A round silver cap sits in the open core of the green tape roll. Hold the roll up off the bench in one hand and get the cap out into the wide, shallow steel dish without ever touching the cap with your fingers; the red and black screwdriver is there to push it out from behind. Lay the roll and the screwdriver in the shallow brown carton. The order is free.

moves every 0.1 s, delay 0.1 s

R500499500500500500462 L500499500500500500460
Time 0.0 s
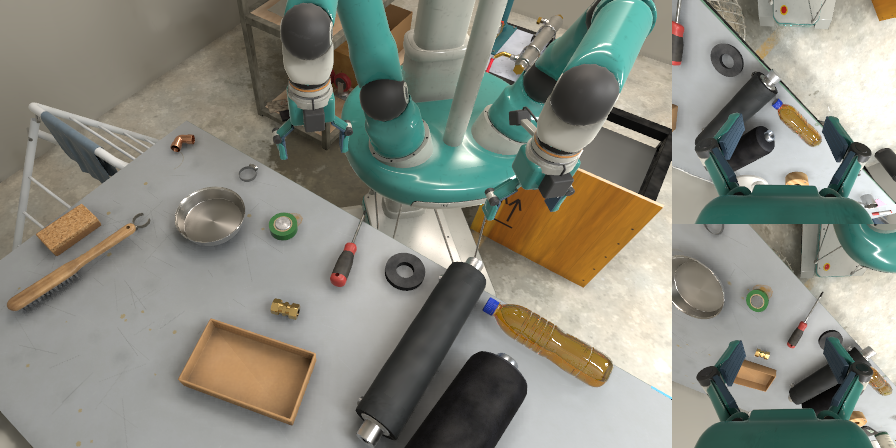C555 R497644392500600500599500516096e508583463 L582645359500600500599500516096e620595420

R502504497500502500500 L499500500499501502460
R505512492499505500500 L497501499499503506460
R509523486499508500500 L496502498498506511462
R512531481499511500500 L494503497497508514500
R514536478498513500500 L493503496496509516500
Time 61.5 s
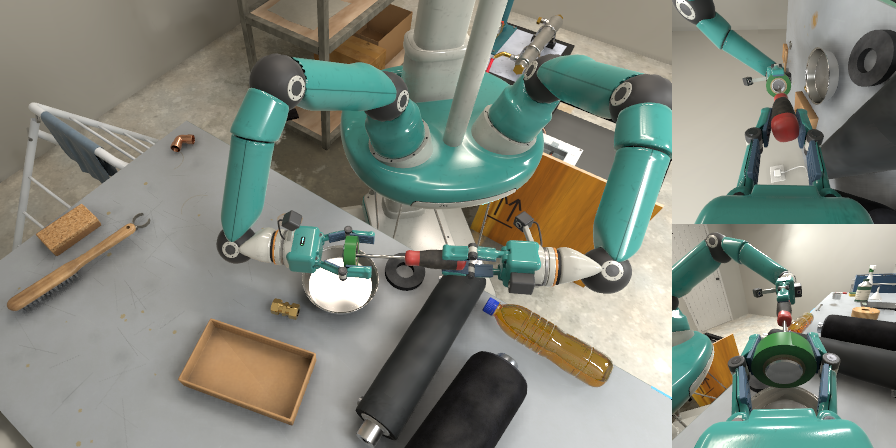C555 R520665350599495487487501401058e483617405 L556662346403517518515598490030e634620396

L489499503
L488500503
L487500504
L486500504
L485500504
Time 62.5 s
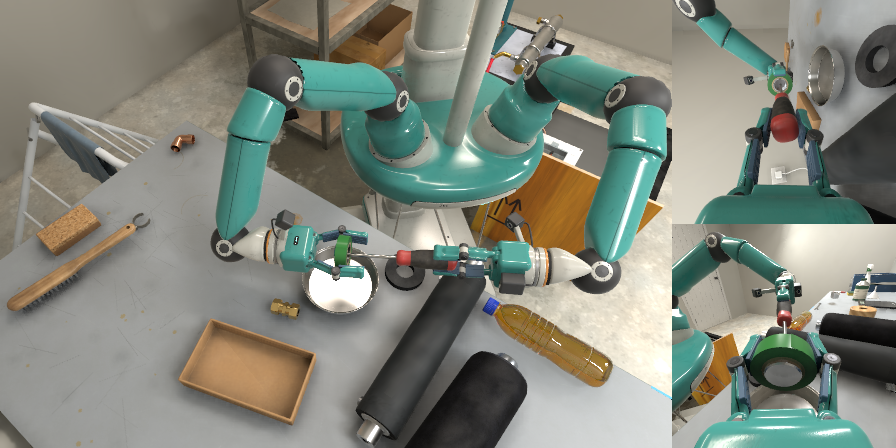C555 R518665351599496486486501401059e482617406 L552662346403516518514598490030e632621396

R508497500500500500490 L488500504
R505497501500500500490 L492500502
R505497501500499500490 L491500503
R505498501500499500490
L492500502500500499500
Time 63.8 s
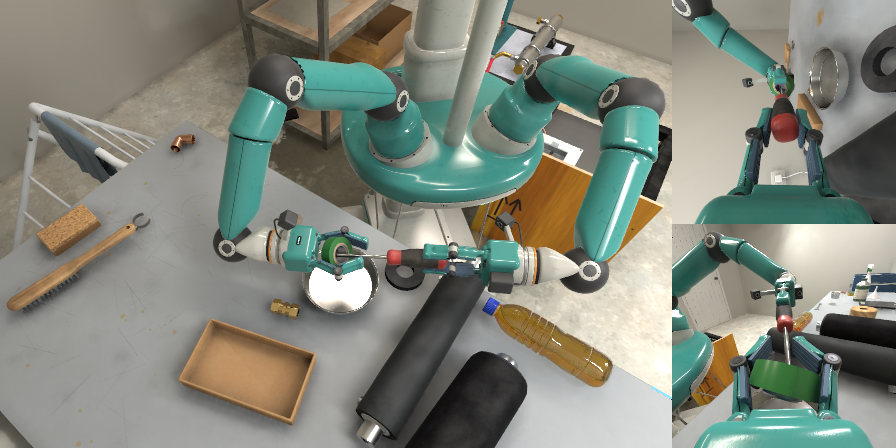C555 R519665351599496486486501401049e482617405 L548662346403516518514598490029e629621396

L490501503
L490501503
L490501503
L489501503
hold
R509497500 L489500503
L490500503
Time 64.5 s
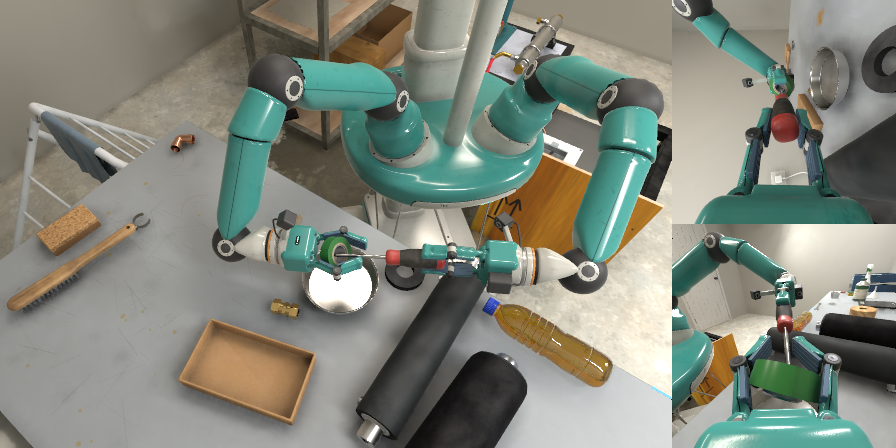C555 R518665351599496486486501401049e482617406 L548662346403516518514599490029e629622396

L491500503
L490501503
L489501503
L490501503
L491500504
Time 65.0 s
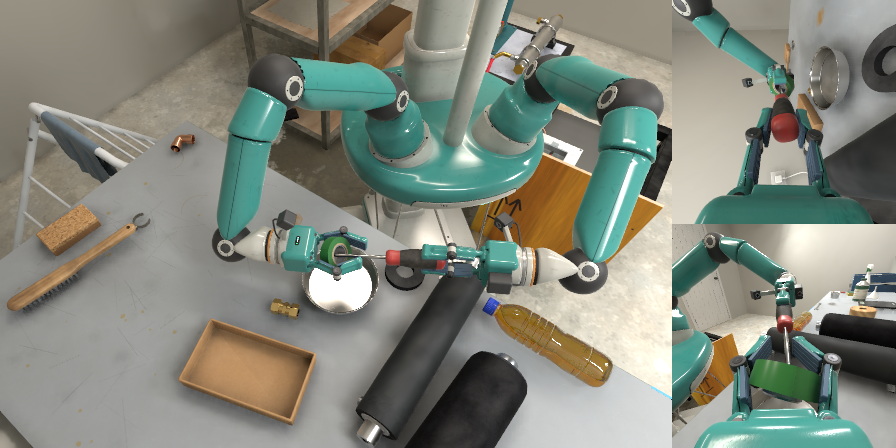C555 R518665351599496486486501401049e482617406 L548662346403516518514598490029e629622396

L490500504
hold
hold
L491501503
L490501503
hold
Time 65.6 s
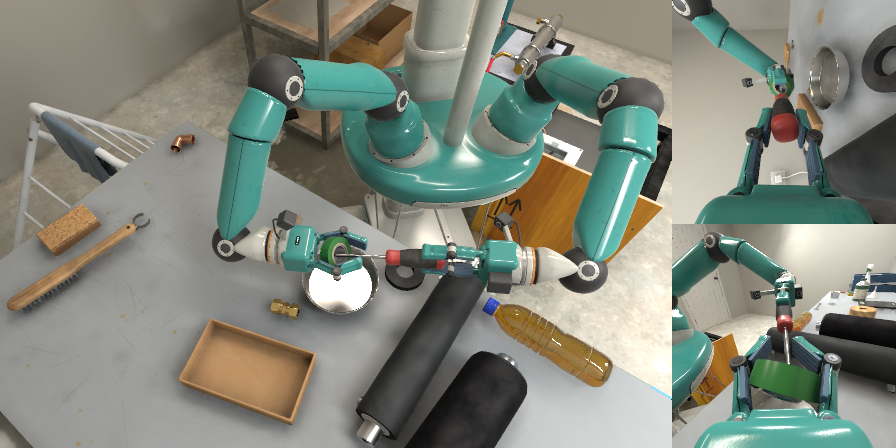C555 R518665351599496486486501401049e482617406 L548662346403516518514598490029e629621396

hold
L491500504
L490500504
hold
hold
L491501503
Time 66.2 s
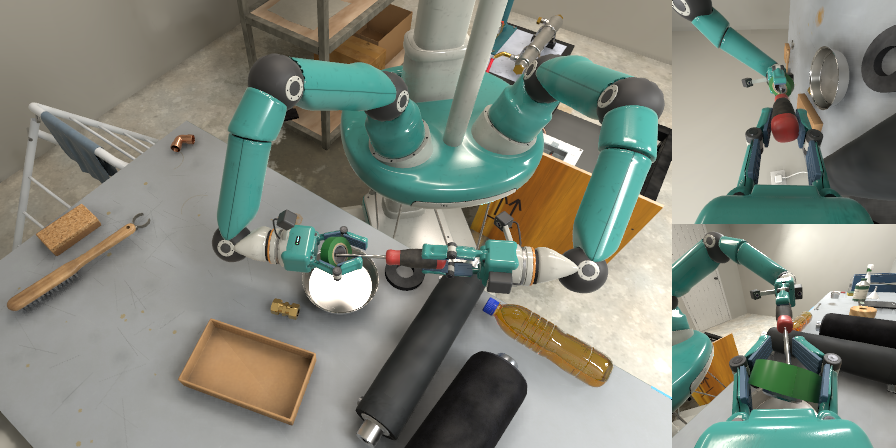C555 R518665351599496486486501401049e482617406 L548662346403516518514598490029e629621396

L490501503
hold
hold
L491500504
L490500504
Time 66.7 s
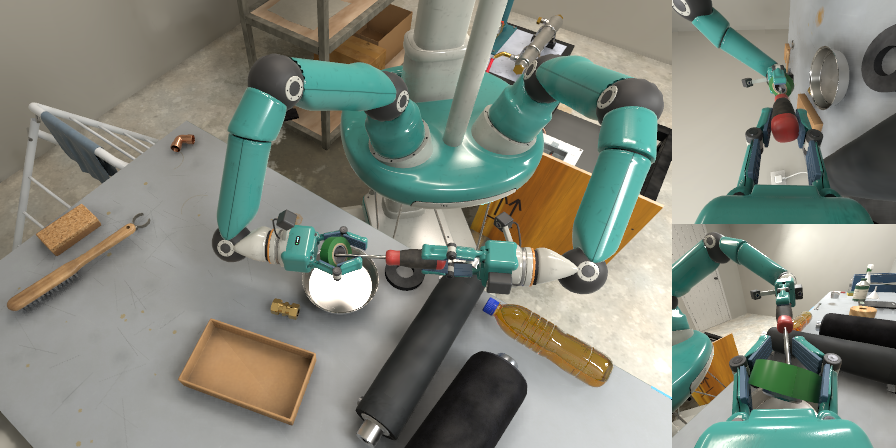C555 R518665351599496486486501401049e482617406 L548662346403516518514598490029e629622396

hold
hold
L491501503
L490501503
hold
hold
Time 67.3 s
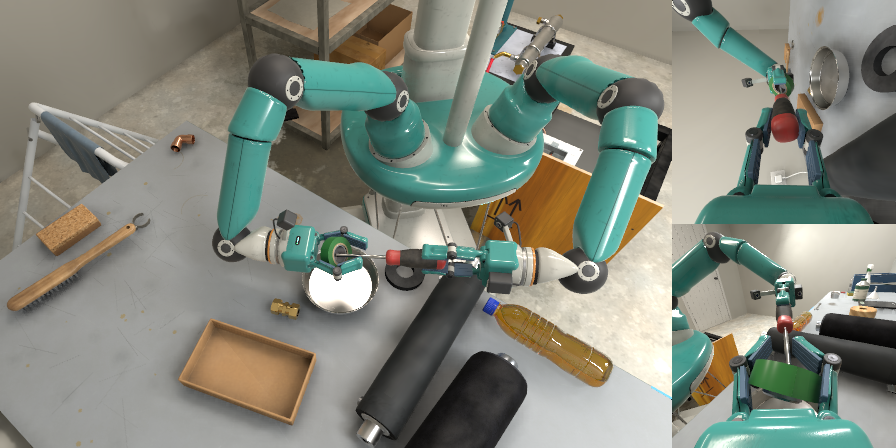C555 R518665351599496486486501401049e482617406 L548662346403516518514598490029e629622396

L491500504
L490500504
hold
hold
L491501503
L490501503
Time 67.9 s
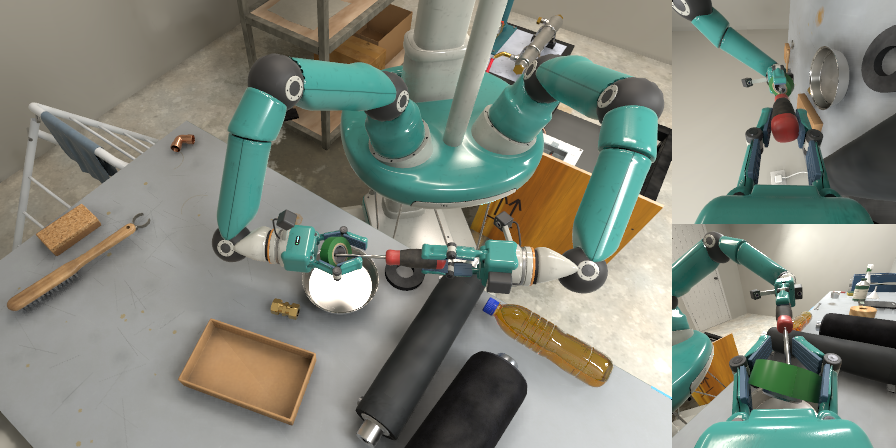C555 R518665351599496486486501401049e482617406 L548662346403516518514598490029e629621396

hold
hold
L491500504
L490500504
hold
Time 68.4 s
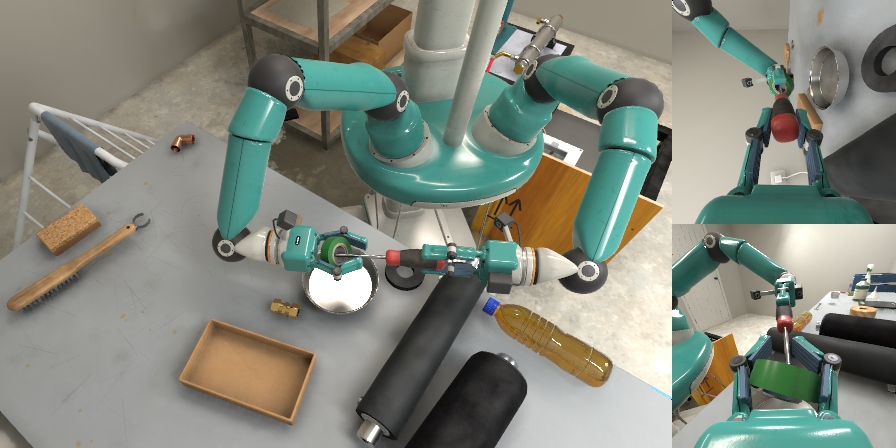C555 R518665351599496486486501401049e482617406 L548662346403516518514598490029e629622396

hold
L491500503
hold
L489501503
L490501504
L491501504
L491500504
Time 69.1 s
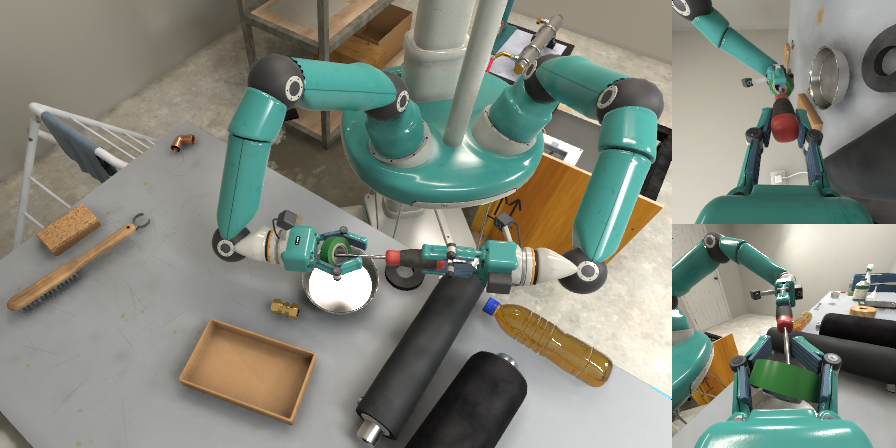C555 R518665351599496486486501401049e482617406 L548662346403516518514598490029e629622396

L489500503
L490500503
hold
hold
L489501504
hold
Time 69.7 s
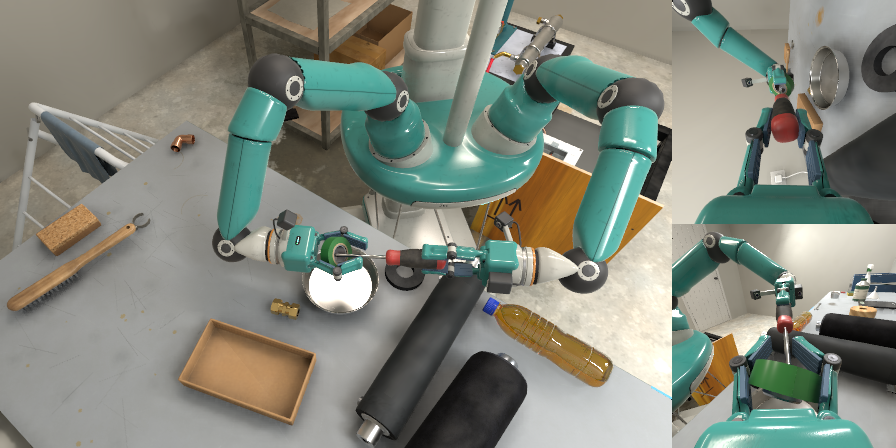C555 R518665351599496486486501401049e482617406 L548662346403516518514598490029e629621396

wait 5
L489500503
hold
hold
L489501504
hold
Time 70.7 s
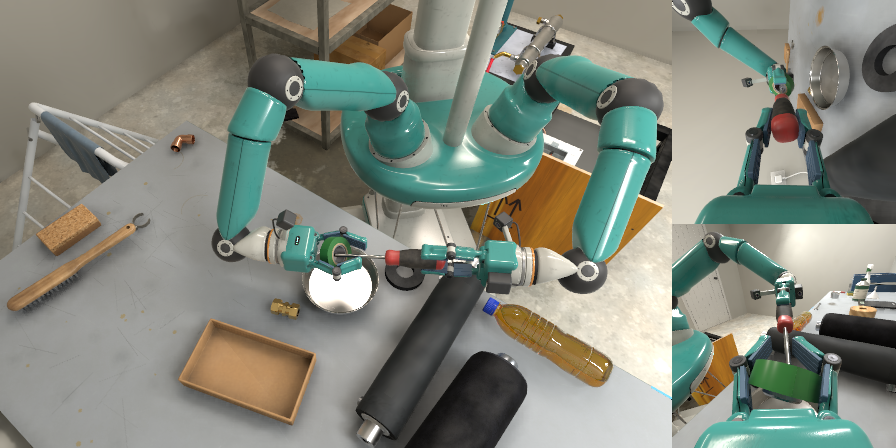C555 R518665351599496486486501401049e482617406 L548662346403516518514598490029e629622396

hold
L488501504
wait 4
L488500504
hold
hold
L488501504
hold
hold
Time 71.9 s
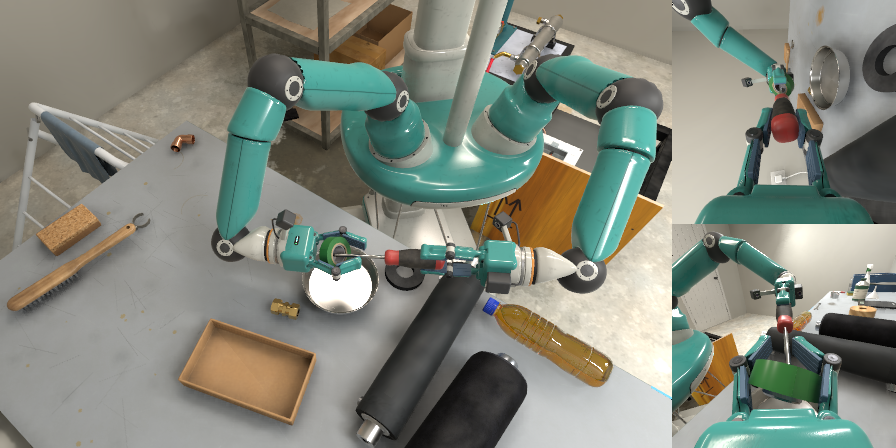C555 R518665351599496486486501401049e482617406 L547662346403516518514598490029e629622396

hold
hold
L487501504
hold
hold
hold
L487501505
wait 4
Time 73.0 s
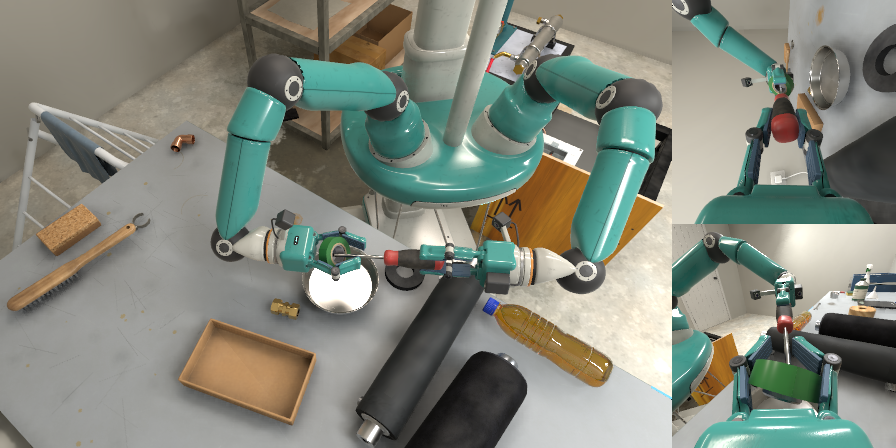C555 R518665351599496486486501401049e482617406 L547662346403516518515598490029e628622396

hold
L487501505
hold
L486501505
hold
hold
hold
hold
L486501505
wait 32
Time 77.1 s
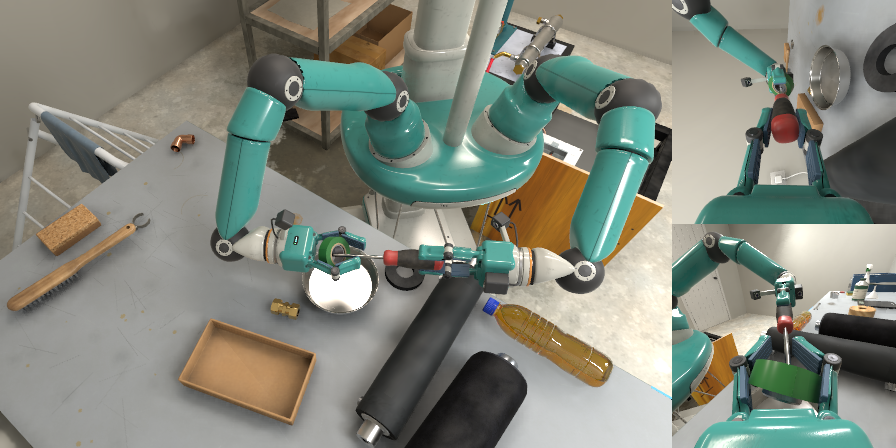C555 R518665351599496486486501401049e482617406 L546662346403516518515598490029e628622396

hold
L486501505
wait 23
L486501505
hold
hold
hold
hold
hold
hold
hold
hold
hold
hold
hold
hold
hold
hold
hold
hold
hold
hold
hold
L486501506
hold
hold
hold
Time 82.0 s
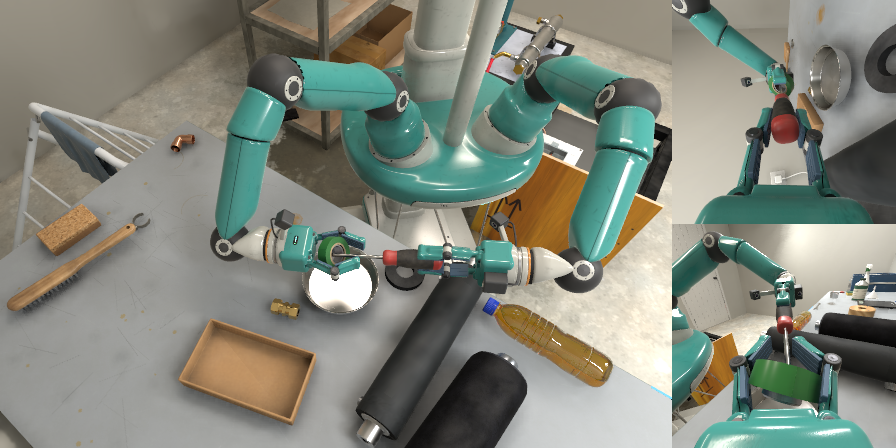C555 R517665351599496486486501401049e482617406 L546662346403516518515598490029e628622396

hold
hold
hold
hold
hold
L486501505
hold
hold
hold
hold
hold
hold
hold
hold
L486501505
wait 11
L486501505
hold
hold
hold
hold
hold
hold
hold
hold
hold
hold
L485501506
hold
hold
L486501505
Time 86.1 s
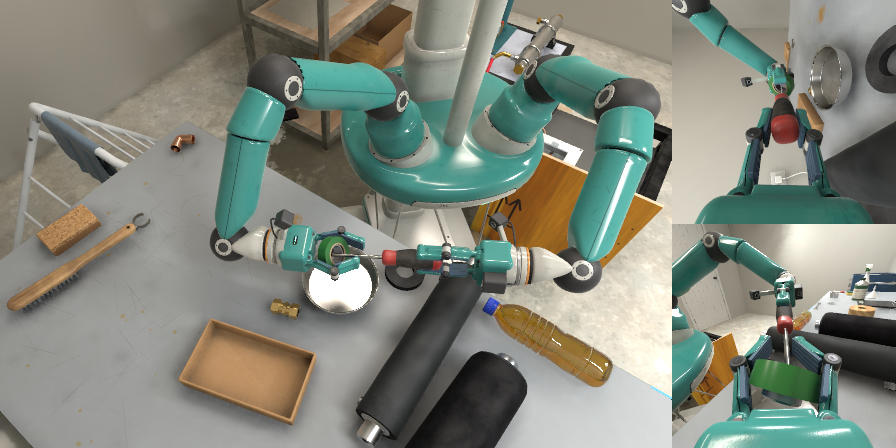C555 R517665351599496486486501401049e482617406 L546662346403516518514598490029e628622396

hold
hold
hold
hold
hold
hold
hold
hold
hold
hold
L485501505
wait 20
L485501506
hold
hold
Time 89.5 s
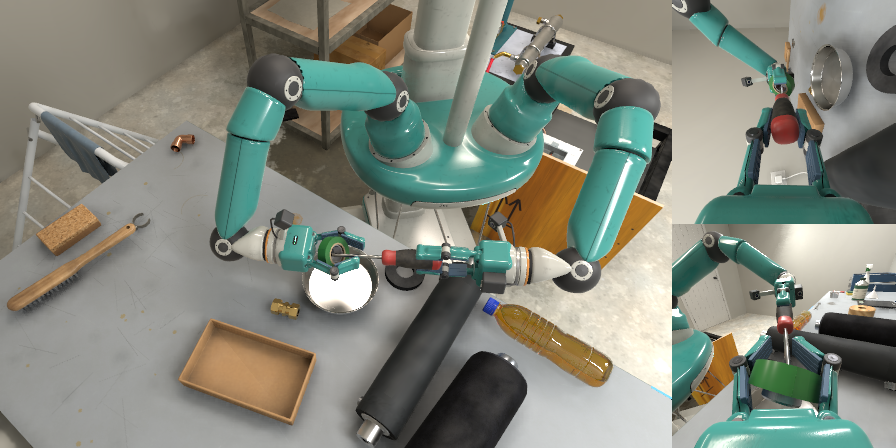C555 R517665351599496486486501401049e482617406 L545662346403516517514598490029e628622396

hold
hold
L485502505
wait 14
L485501505
hold
hold
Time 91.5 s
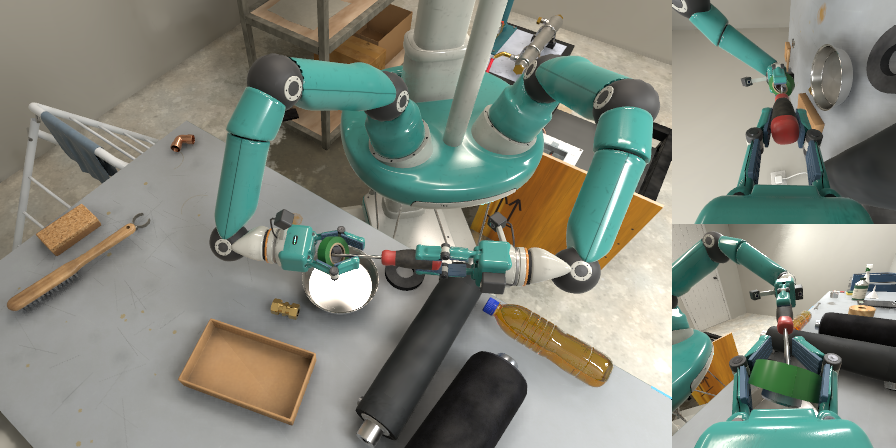C555 R517665351599496486486501401049e482617406 L545662346403516518514598490029e628622396

L485501506
hold
hold
hold
hold
hold
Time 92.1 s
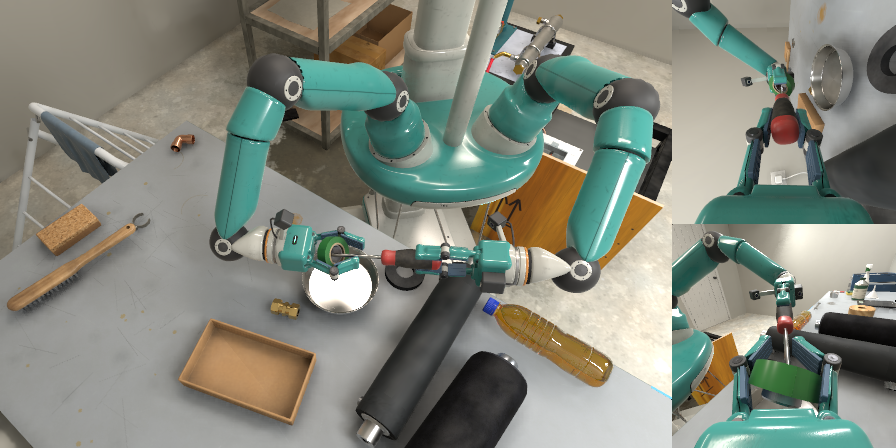C555 R517665351599496486486501401049e482617406 L545662346403516517514598490029e627622396

hold
hold
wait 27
L485501505
hold
hold
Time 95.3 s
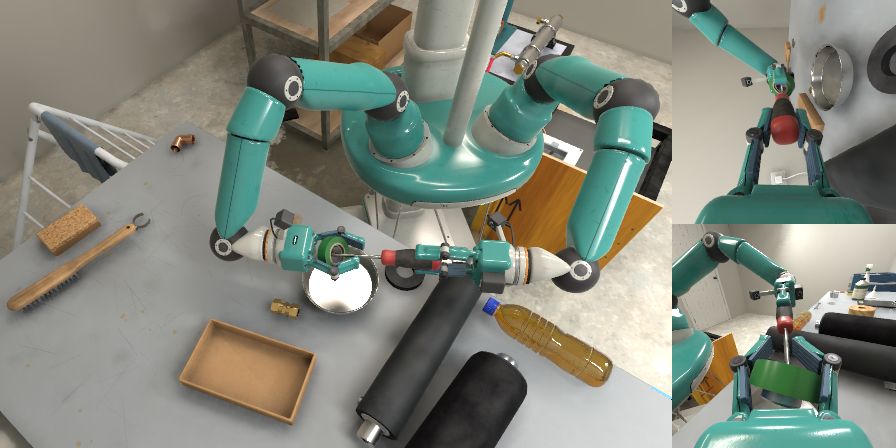C555 R517665351599496486486501401049e482617406 L545662346403516517514598490029e627622396

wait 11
L485502506
hold
hold
L485501505
hold
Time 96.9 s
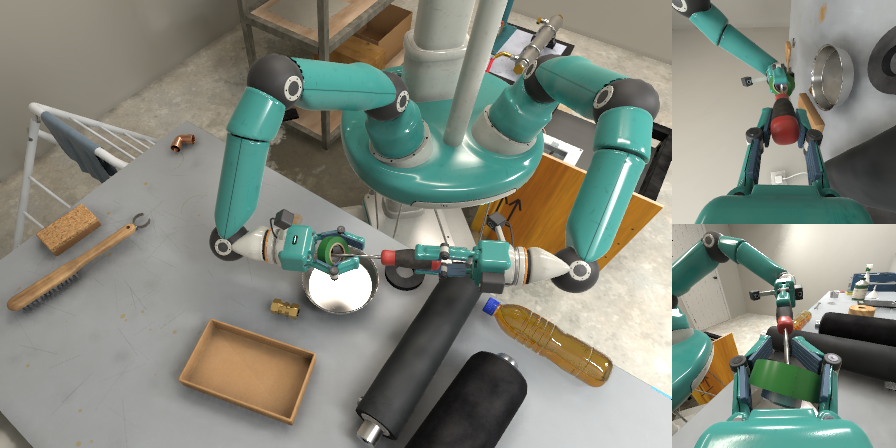C555 R517665351599496486486501401049e482617406 L545663346403515517514599490029e627622396

hold
hold
hold
hold
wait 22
L485501506
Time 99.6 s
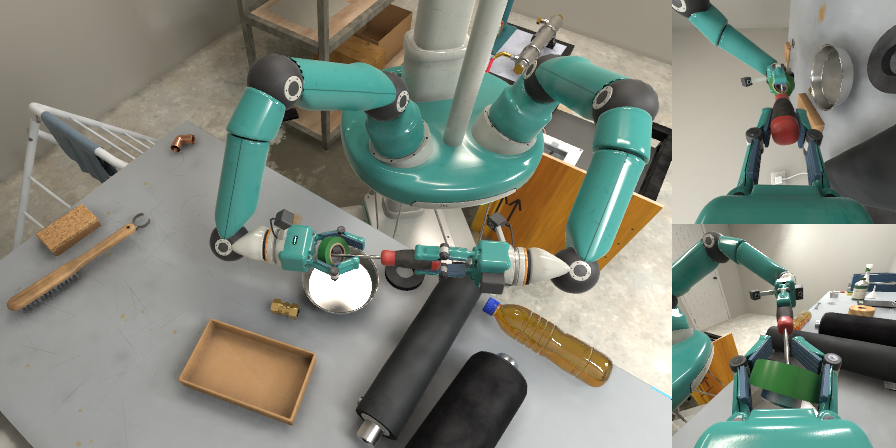C555 R517665351599496486486501401049e482617406 L545663346403516518514598490029e627622396

hold
hold
hold
hold
hold
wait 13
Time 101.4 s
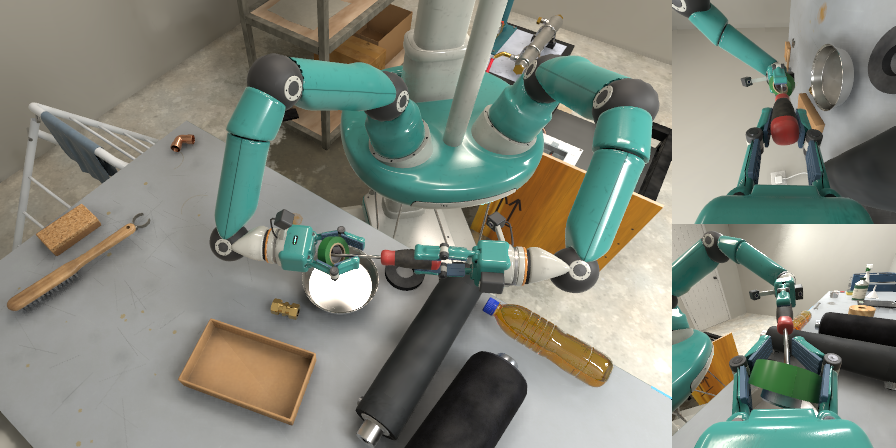C555 R517665351599496486486501401049e482617406 L545662346403516517514598490029e627622396

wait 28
L485502506
hold
hold
hold
hold
hold
hold
hold
hold
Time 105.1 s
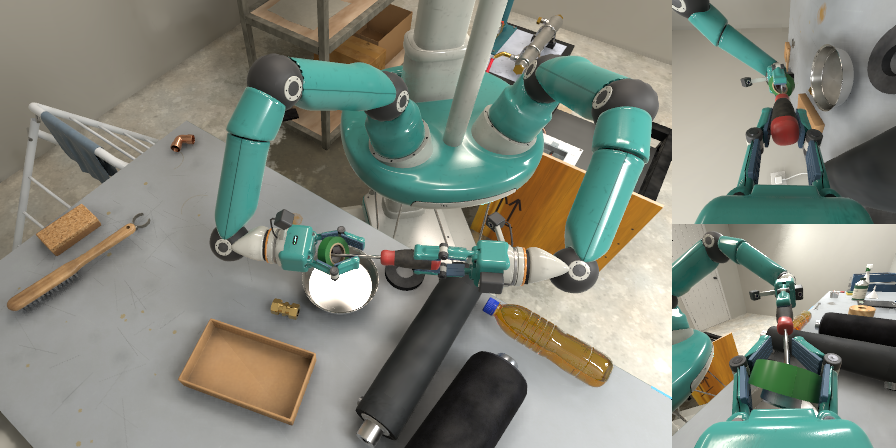C555 R517665351599496486486501401049e482617406 L545663346403516517514598490029e627622396

hold
hold
hold
hold
hold
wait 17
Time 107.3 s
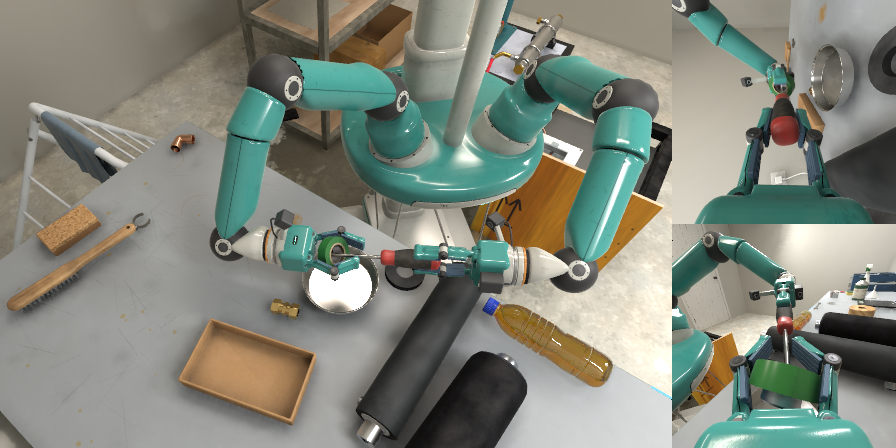C555 R517665351599496486486501401049e482617406 L545663346403516517514599490029e627622396

hold
hold
hold
hold
hold
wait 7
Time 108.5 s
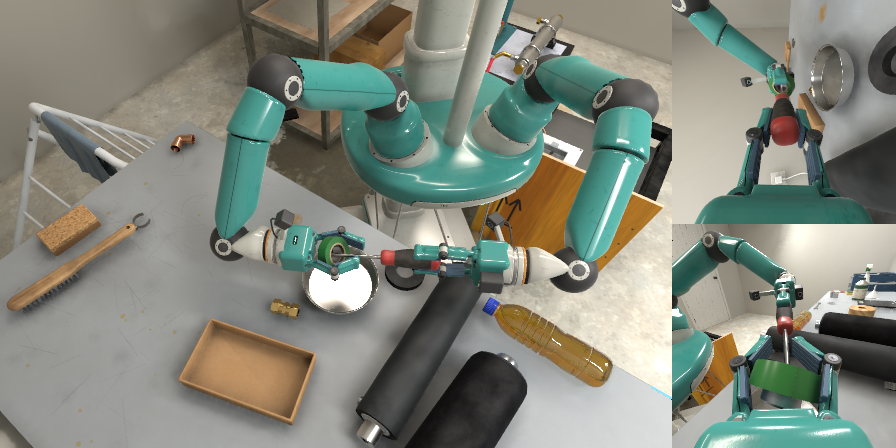C555 R517665351599496486486501401049e482617406 L544663346403515517514599490029e627622396

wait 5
L485501505
hold
hold
hold
hold
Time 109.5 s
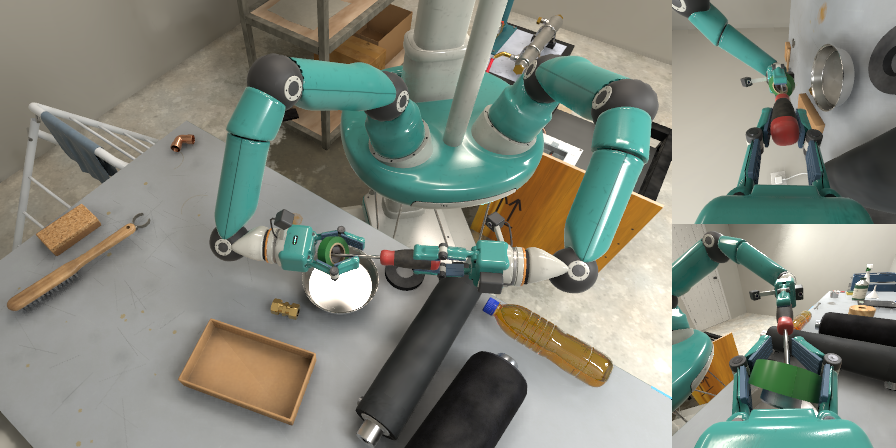C555 R517665351599496486486501401049e482617406 L544663346403516517514598490029e627622396

hold
hold
hold
hold
hold
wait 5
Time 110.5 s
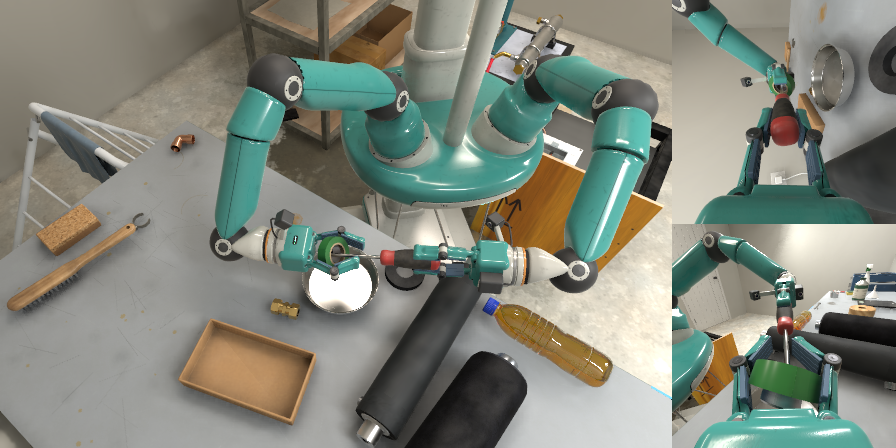C555 R517665351599496486486501401049e482617406 L544663346403516517514598490029e627622396

hold
hold
hold
hold
hold
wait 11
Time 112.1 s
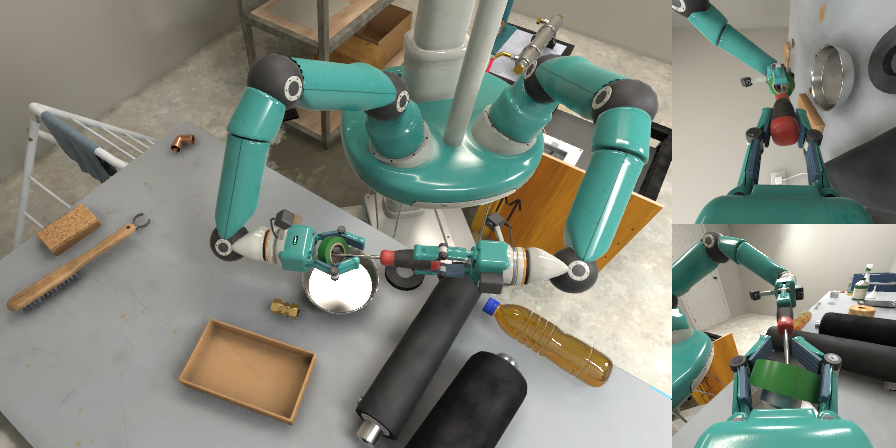C555 R517665351599496486486501401049e482617406 L544663346403516518514598490029e627622396

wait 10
L485501506
hold
hold
hold
hold
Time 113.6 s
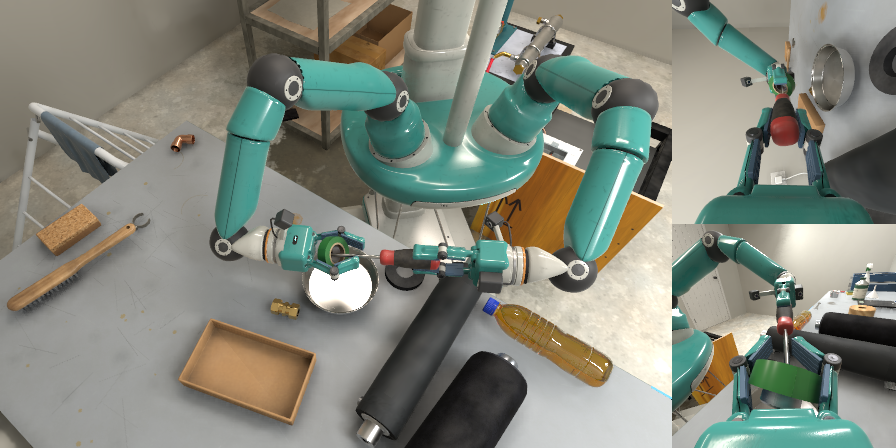C555 R517665351599496486486501401049e482617406 L544662346403516517514598490029e627622396

hold
hold
hold
hold
hold
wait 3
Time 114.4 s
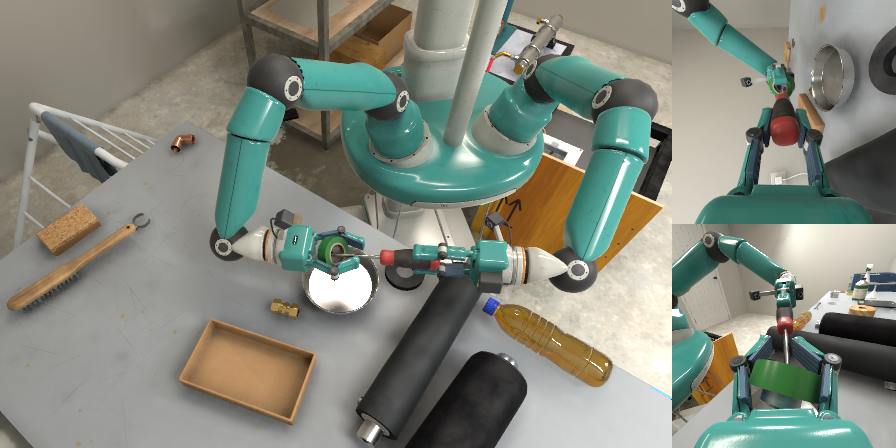C555 R517665351599496486486501401049e482617406 L544663346403516517514598490029e627622396

hold
hold
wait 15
R514498500500499501500
R514498500500499503500
R513498500500498504500 L486501505
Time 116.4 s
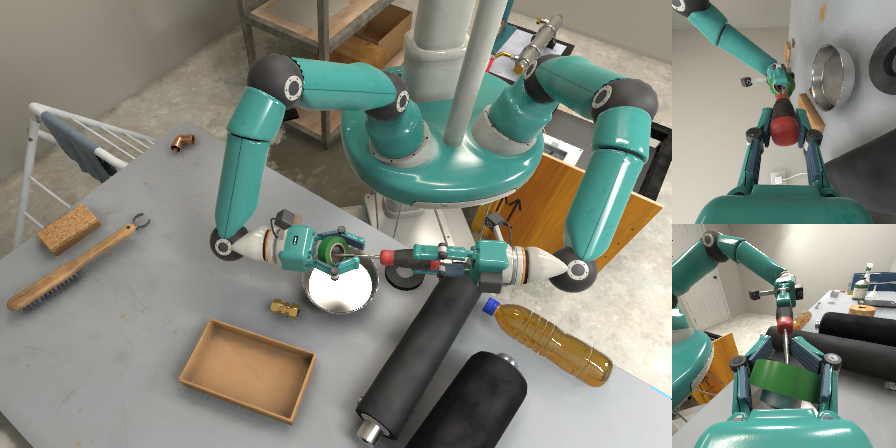C555 R517666351599497486486501401049e482617406 L544663346403516517514598490029e627622396

R513499499501498504500 L487502505
R513499499501499504500
R513499500500499504500
R513498500500499505500 L487501506
R513499500501499505500
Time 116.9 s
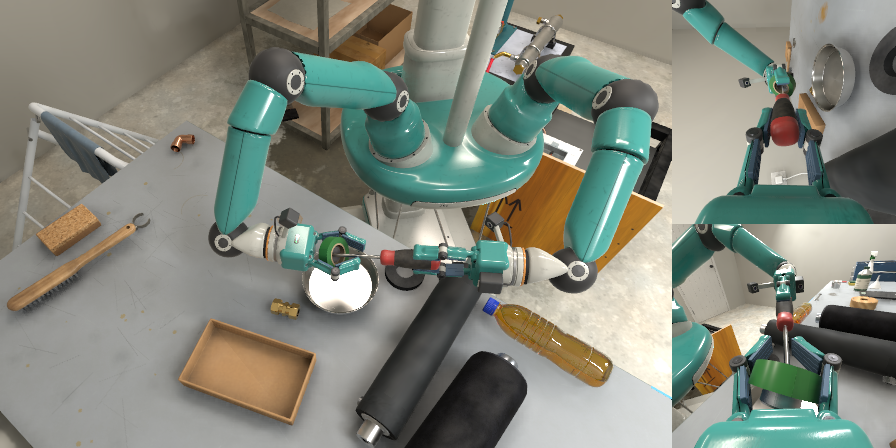C555 R518666351599505486486501401049e483615407 L544663346403515517514599490029e627622396

R513499500501499505500
R512498500501498505500
R512498500501498505500
R512499499500499505500 L487502505
R513499499500499505500
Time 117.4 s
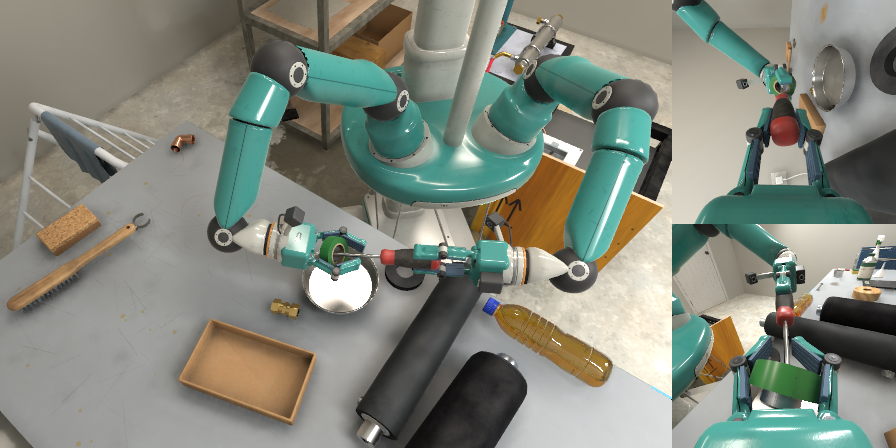C555 R518667351598513486486501401049e484613408 L544662346403515518513599490029e627622396

R512499500501498505500
R512499500501498505500
R512498500500499505500
R512498500500499504500
hold
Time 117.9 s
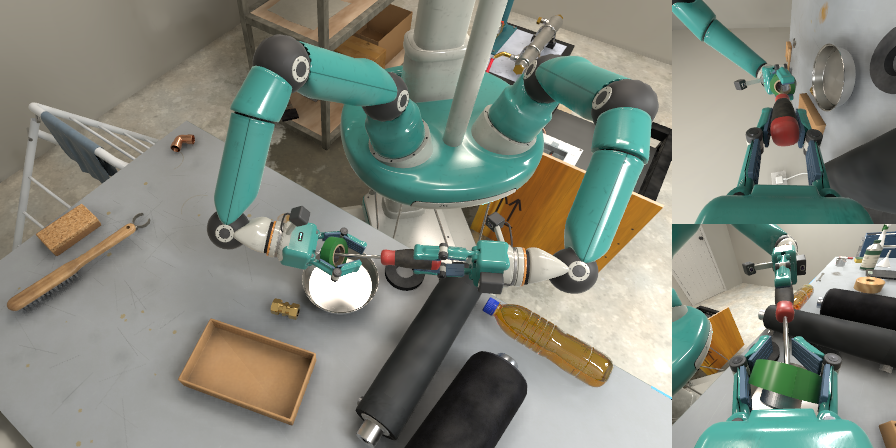C555 R518668351597521487486501401049e485611409 L544662346403515518513599490029e627622396

hold
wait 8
L491502505
L496501505
L500501504
L503500503
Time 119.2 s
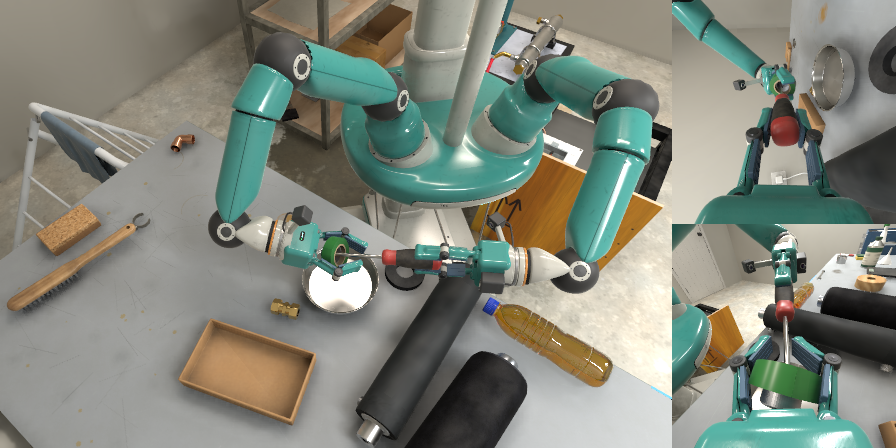C555 R518668351597522487486501401049e486610409 L545662346403515517513599490029e628622396

L505500502
L507500502
R502498501500498502500 L510499501
R500499502500497504500 L511497500
R499500502500497505500 L512497499
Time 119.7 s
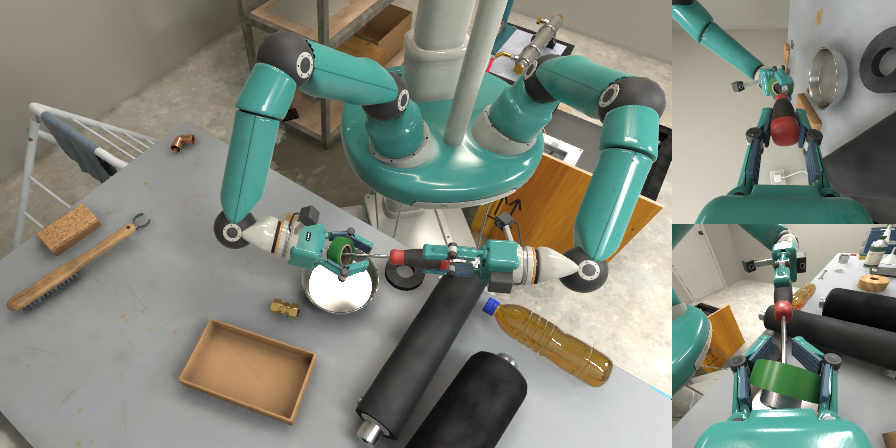C555 R521668351597523488488501401049e487609409 L549663347403516518515598490029e630621396

R499500502500496505500 L512497499
R500500502500496505500 L512497499
R500500502500496505500 L511496499
R500500502500497504500 L507494500
R499500502500497504500 L502491501
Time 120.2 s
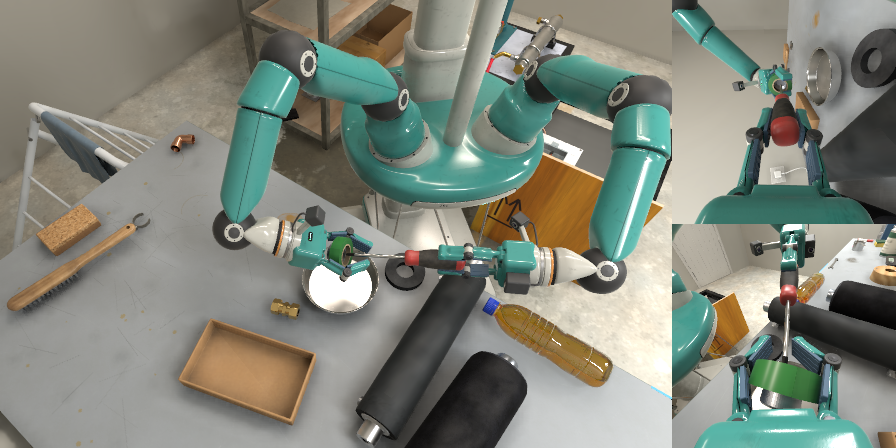C555 R521669351595532495495500400049e488609409 L555662346403516518515598490029e633621396

R499500502500496505500 L499489501
R500500502500496505500 L498488501
R500500502501497505500 L499488501
R499500502500497504500 L499489501
L499492501
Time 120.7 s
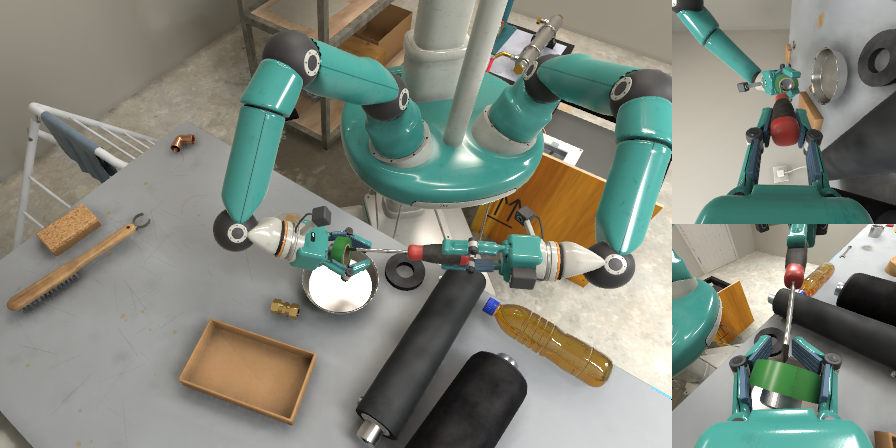C555 R521670352592540501501501400049e489608408 L555657346403517518515598490029e634618398

R500499501500499501500
hold
hold
L499499501
L497499501
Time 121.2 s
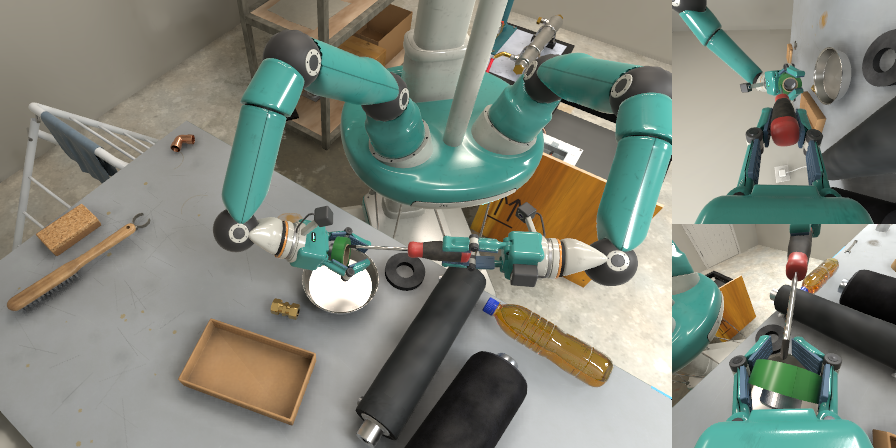C555 R520670352591542503503501400049e490608408 L555655346403517518515598490029e634618398

L496499501
L496499501
L496499501
L495499502
L494500502
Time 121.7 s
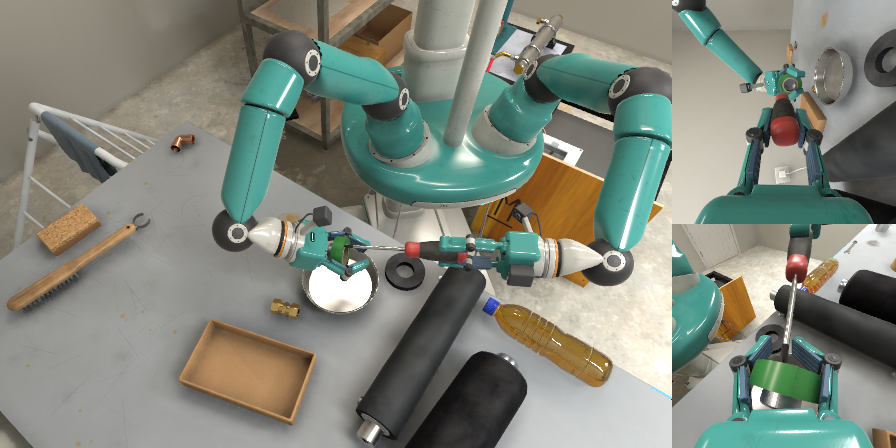C555 R520670352591541503503500400049e489608408 L554655346403517518515598490029e633618398

L493500502
L493500502
L492500502
L491500503
L490500503
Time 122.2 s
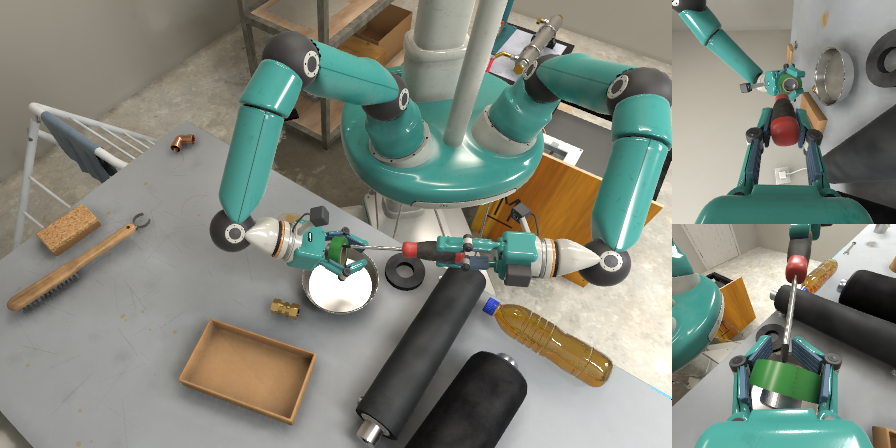C555 R519670352591541502503500400049e489608408 L553655346403516518515598490029e632618398

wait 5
L491500503
L490501503
L489501503
L489501503
L488500504
